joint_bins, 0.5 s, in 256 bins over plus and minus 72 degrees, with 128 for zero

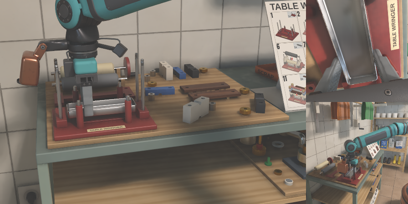R joints -32 24 83 0 73 -52, 763 437 816, 0 0 -100, -99 10 0, 55. Camera -106 592 1149, 88 -32 -35, -35 -94 -1

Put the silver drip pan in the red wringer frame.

128 128 129 128 127 128 123
